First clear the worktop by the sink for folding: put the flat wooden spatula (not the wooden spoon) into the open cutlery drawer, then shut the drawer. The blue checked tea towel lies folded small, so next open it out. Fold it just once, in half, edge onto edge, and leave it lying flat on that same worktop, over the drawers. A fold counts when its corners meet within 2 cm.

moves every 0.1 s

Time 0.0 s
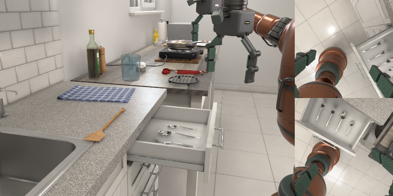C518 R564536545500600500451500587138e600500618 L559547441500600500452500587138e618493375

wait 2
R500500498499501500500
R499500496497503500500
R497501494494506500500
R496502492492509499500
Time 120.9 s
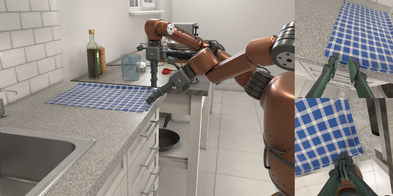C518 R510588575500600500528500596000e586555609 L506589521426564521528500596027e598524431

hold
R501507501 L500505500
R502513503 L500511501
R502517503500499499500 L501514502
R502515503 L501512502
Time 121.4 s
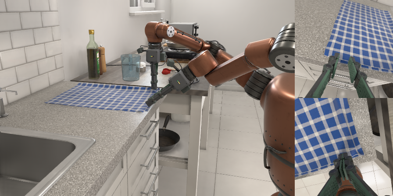C518 R510592576500600500528500596000e588556609 L506592521426564521528500596027e597526431

R501512501 L501509501
R501508500 L500506500
L501504500
hold
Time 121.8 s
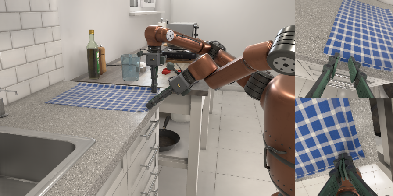C518 R510596576501600500527500596000e589556610 L506595522426564521528500596027e596527432

hold
R500500500
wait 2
L500499500
L499496500
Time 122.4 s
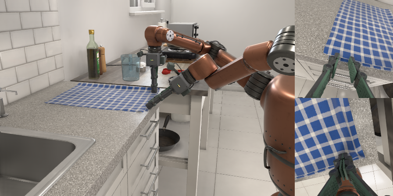C518 R510596576500600500527500596000e589556610 L506595521426564521528500596027e596527432

L497496501
L496497501
R501500500 L497501501e500500505
R501501500 L498504500
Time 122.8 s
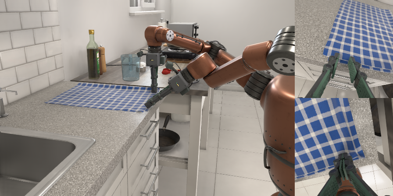C518 R510596576500600500527500596000e589556610 L505594522426564521528500596027e596527432

L500504500
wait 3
L500502500
hold
hold
R501501501
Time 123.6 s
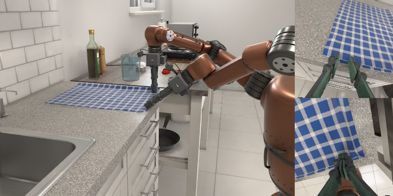C518 R510596576500600500527500596000e589556610 L505595522426564521528500596027e596527433

R502501503 L500503500
R503501506
R504501509
R505501510
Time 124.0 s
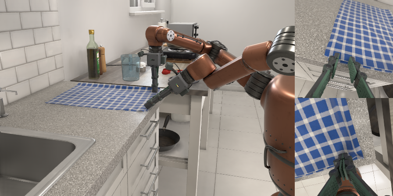C518 R511596578500600500527500596000e590556610 L505595522426564521528500596028e596527433

R505501510
R504501507500500500500
hold
hold
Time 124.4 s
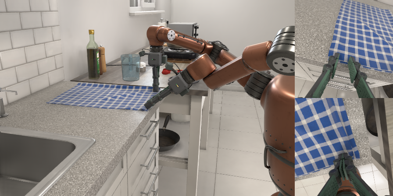C518 R512596580500600500527500596000e592557611 L505595522426564521528500596028e596527433

hold
R498491500501501500524e500493498
R493481499501501501527e495487495 L501501499500500499517
R481467494501501504500 L502494498
R468460488502500507526 L503483495500500498535
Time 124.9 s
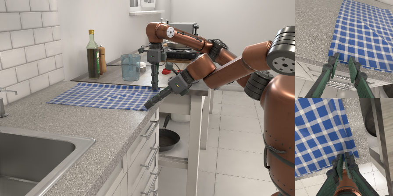C518 R510590580498600500528500596011e590553610 L505595522426564521528500596031e596527432

R456465481503499510500 L507469487499500497500
R448476476504499512511 L511460476499500495540e515473480
R443487472504499513500 L512465462497499490532
R440493470504498514500 L511474452495499484500
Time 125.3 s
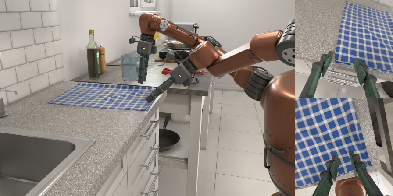C518 R496581574488599504528500596031e578550603 L507585517429567521528500596061e600520426

R438497469504498515500 L510483447494500479500
R437498469504498515504 L510487448494500478500
R438498468503498516500 L508491463496500484500
R438497468503498516503 L505496480
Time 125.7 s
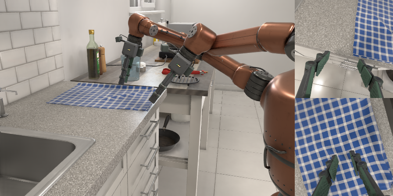C518 R474580564472596508526500597035e566548596 L510578499445582516528500596080e601519417

R438497469503498516500
R438497470504499515500e471498473 L501500499499500499500
R437497469504499515500
R437496468504498516500
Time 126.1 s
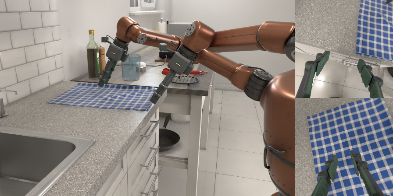C518 R450579552455589511524500597037e554548586 L511578496450585515528500596080e601519416

R438497469504498516500
R439499469503498516503
R441501470503498515500
R444504471503499513500
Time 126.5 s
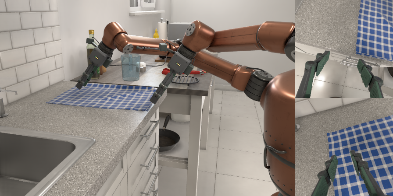C518 R431579543442580513522500598039e544550574 L511578496450585514528500596080e601519417

R447507473503499512500e476509464
R449510474502499511500
R450511475502499511500
R450511474502499511500
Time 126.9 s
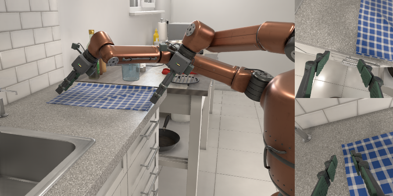C518 R410582533431571515521500598040e535553560 L511578496449585514528500596080e601519417

R450512474502499511500
R453512475502499510500
R468508483502499508500
R484503491
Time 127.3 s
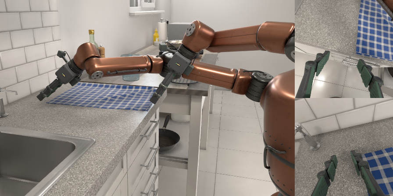C518 R394587524424564515520500598040e528560543 L511578496450585514528500596080e601519417

hold
hold
hold
hold
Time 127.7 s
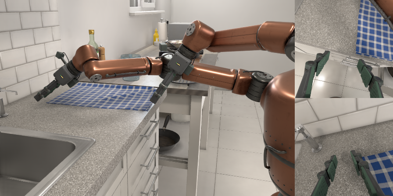C518 R393586524423562516520500598040e527561542 L511578496450585514528500596080e601519417

hold
R517485504500500499523e508487520 L506490492500500500520e506492493
R534473507499500497534e515478537 L512481485500500499529e511487486
R548461511499501496500e521473547 L516473479e515483480
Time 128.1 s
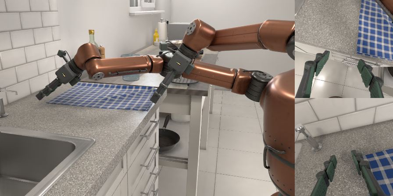C518 R397583525424562516520500598047e529557548 L512576494450585514528500596084e602517415

R553459511499501496537e522476544 L519471479500500499535
R552462510499501495500e522479539 L517473477
R551466512499501495528e522483536 L516474477500500499529
R553468513499501495500e523483534 L517472478500500499500
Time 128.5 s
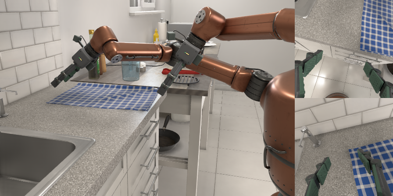C518 R414570528427566516521500598082e537550563 L518566487450586515528500596117e607512407

R556470514499501495517 L518471478499500499521
R557475515499501495500 L517472478
R558480517498501494508 L516473478499500499500
R560483518498501494500 L516473479
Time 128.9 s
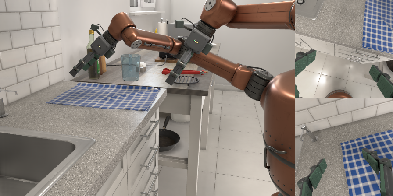C518 R434561534430569516522500598102e546546575 L524556479451586514528500596138e613508400

R561485518499502494512 L516474479500500499500
R562487518499502494500 L512482486
R561487519499502494512 L506491492500500499500
R561488519499502494500
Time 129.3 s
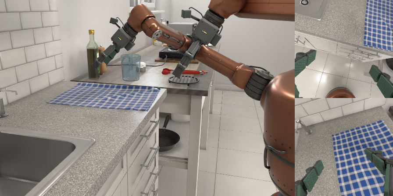C518 R455556540434573516524500597118e556545586 L528549473452586514528500596138e616506395

R561488519499501494513 L500499500
R562488519499501494500
R562487519499502494512
R562487519499502494500
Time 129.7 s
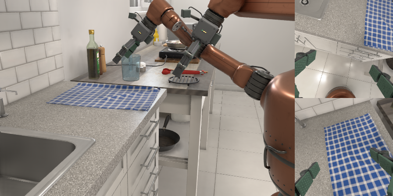C518 R476552546438577516525500597134e566546595 L528549473452587514528500596138e616506396

R561488518499502494500
R561488519499502494500
R558488518499502494500
R542491513499501495500e511506509
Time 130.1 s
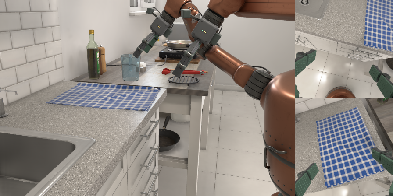C518 R494548552442580516527500596138e575548601 L528549473452587514528500596138e616506396

hold
hold
hold
hold
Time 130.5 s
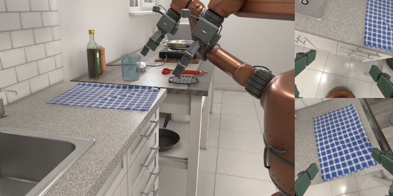C518 R502547554445582516528500596138e576549602 L528549473452587514528500596138e616506396

hold
hold
hold
hold
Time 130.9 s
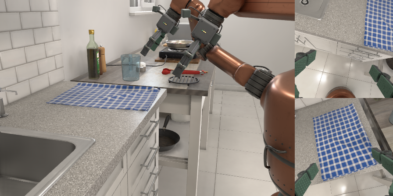C518 R502547554445582516528500596138e576549602 L528549473452587514528500596138e616506396

hold
hold
hold
hold
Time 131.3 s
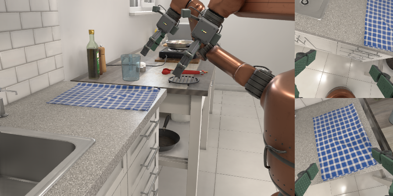C518 R502547554445582516528500596138e575549602 L528549473452587514528500596138e616506396

done
